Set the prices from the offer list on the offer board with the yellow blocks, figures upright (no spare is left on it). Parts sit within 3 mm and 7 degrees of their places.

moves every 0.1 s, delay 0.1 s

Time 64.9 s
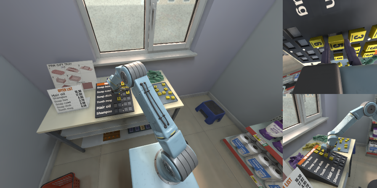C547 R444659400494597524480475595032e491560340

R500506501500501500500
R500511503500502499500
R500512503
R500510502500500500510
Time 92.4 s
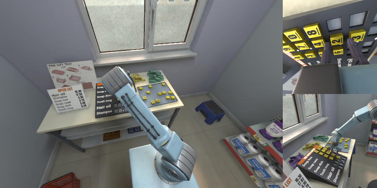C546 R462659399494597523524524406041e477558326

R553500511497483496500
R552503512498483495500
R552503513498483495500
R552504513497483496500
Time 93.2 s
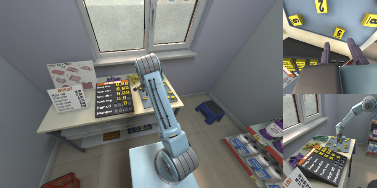C547 R509660410496599513572512431041e513554346

R552504512497483497500e532508515
R552503512497483497500
R552504512497483497500
R552505512497483498500
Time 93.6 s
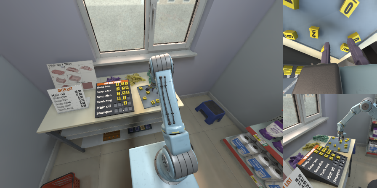C547 R532662416497600508587506451041e527558352

R552504513497483498500
R552505513497483498500
R551507512497483499500
R549511511497483499500
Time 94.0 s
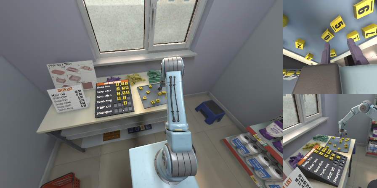C547 R554664422498600503597502475041e543565358

R542515510498484499500
R524517506499490499500
R507515502
R500508500
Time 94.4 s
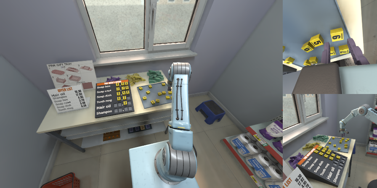C547 R568670425499600500600501494041e551573361

R500503500
hold
hold
hold
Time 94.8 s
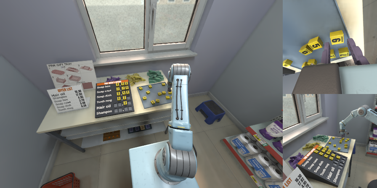C547 R568671425499600500600501493041e551573361

R500506499
R500513499
R500513500499500501500
R500508500500500501460
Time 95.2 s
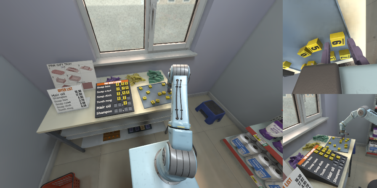C547 R568675425499600500600501493041e551574362

R500505500500500500500
hold
R500501500
hold
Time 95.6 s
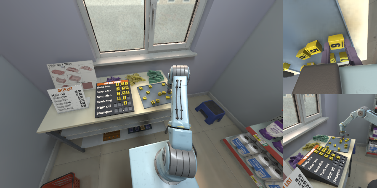C547 R568676425499600500600501493032e552576363

hold
hold
hold
R500488500
R496475500500502500500
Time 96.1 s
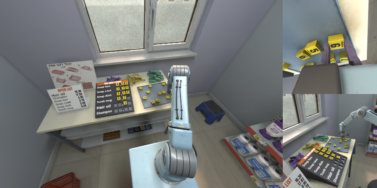C547 R568675425499600499600501493032e552575362

R479471495502508500500
R461478490503515501500
R450484488503518501500
R447489487503519502500
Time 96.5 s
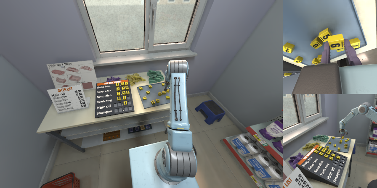C547 R557665422498600503598503478032e546566358

R447492487503519502500
R447493486503519502500
R447493486503519502500
R447494487504519503500
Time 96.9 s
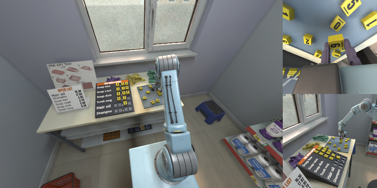C547 R531662415497600509585507448032e525556351

R447493487504518503500
R446493486503519503500
R445493486503519504500
R446494487503518504500
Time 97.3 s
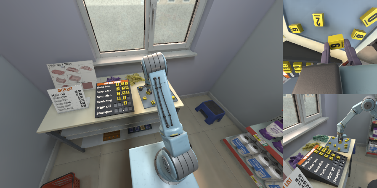C547 R508659409496599515567514427032e509552343

R447493487503518504500
R447494487502519504500
R447495487503519505500
R446496487503518505500
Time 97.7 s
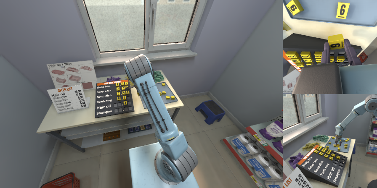C547 R485656403494598520543520412032e492551333

R450500489503518505500
R456506492503517505500
R473512497502511503500
R490513502
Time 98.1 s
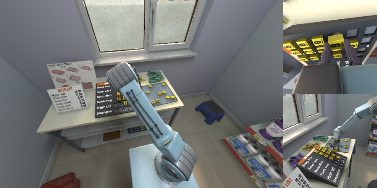C547 R468658399494597524521525406032e481554327

R500509504
hold
hold
hold
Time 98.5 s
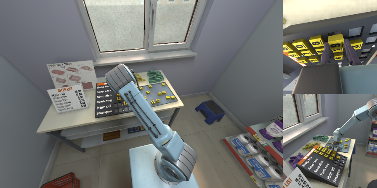C547 R467661400494597525520525405032e479557327

R501506501499500501500
R500511502
R500512503
R500509503500500500510
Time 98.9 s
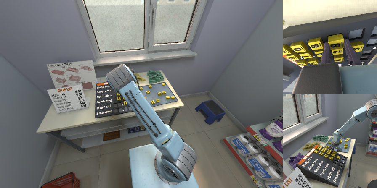C547 R467664401493597524520525405032e479559330

R500506502500500501506
hold
R500500499500500500500
R500500500
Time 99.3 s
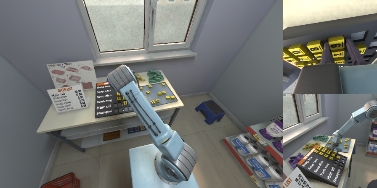C547 R467665402492597524519525405038e479560331

hold
hold
hold
R501489497500496499500
R504478496499492497500
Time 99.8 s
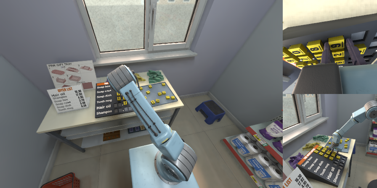C547 R467665401493597524520525405038e480559330

R520479497498487496500
R537489500498484495500
R548496503498482496500
R548500503498481496500
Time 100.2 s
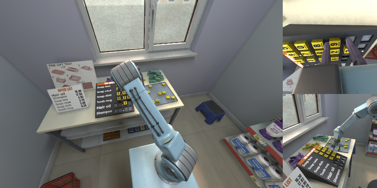C547 R478658401494598520541521411038e490552332

R548503504497482495500
R548504504497482495500
R549504504497482496500
R549504504497482496500
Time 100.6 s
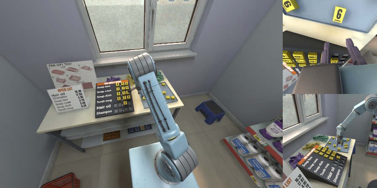C547 R498659402495599515565515425038e505550339

R548504504498481496500
R548505504497481497500
R548505504497482497500
R549505504497482497500
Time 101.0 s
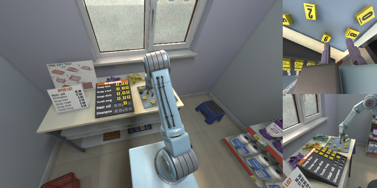C547 R519661405496599510584509446038e521550345

R548504504497481498500
R548504504497481498500
R548506504497482498500
R547507505497482498500
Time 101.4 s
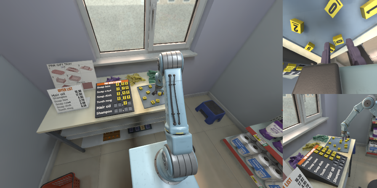C547 R538663406497600506595505468038e533552348

R545511504497482498500
R541515503497482498500
R525517502498485499500
R509516501499489499500
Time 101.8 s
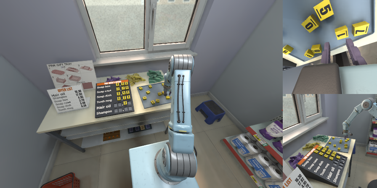C547 R557667408499600501600501495038e546557352

R499509500499494500500
R499503500
hold
hold
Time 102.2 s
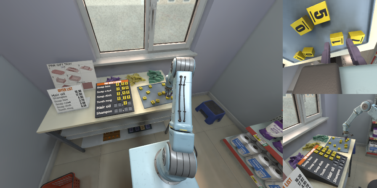C547 R559672408499600499600501506038e549561355

R500505500500501499500
R500510500
R499511500
R500509500
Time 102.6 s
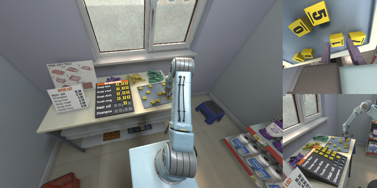C547 R559674408499600499600501505038e549562355

R500505500501500500500
R500503500501500500462
hold
R500501500
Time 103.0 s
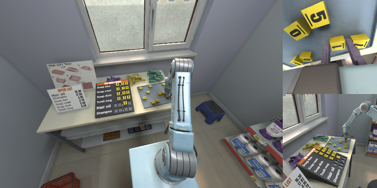C547 R559676408499600500600501505036e549563356

hold
hold
R499487500
R496475499500501500500
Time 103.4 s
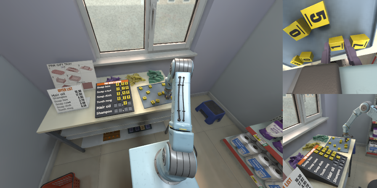C547 R559676408500600500600500505032e549564356

R481473495501507500500
R463481491502514501500
R452487489503517501500
R450491489503517501500
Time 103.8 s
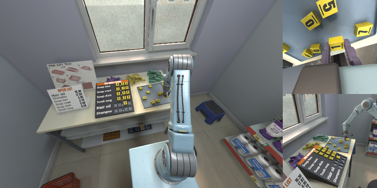C547 R548666406499600503600501491032e539554350

R449495489503517502500
R449496488503516502500
R450496488502516502500
R449496488502517502500
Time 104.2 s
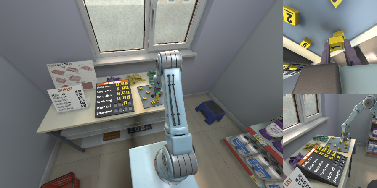C547 R529664401498600507595504469032e527550346

R448496489503517502500
R449496488503517503500
R449496488503517503500
R450496488502516503500
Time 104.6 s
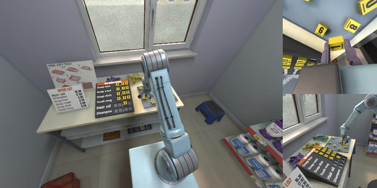C547 R505662395497599511582509444032e507548338

R449496488502516503500
R449496489503517503500
R449496488503517504500
R449496488502516504500
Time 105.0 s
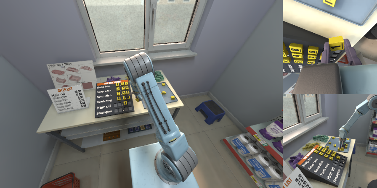C547 R485661390496599515567514427032e494548331

R449497488502516504500
R448497488503516504500
R449497488503517504500
R450498489502517505500
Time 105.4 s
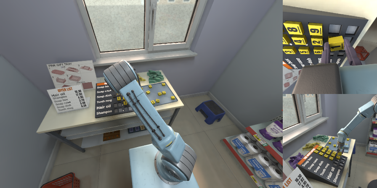C547 R461659384495598520544520412032e475552317

R451503491502516505500
R456508493502515505500
R473512497502510503500
R491513502
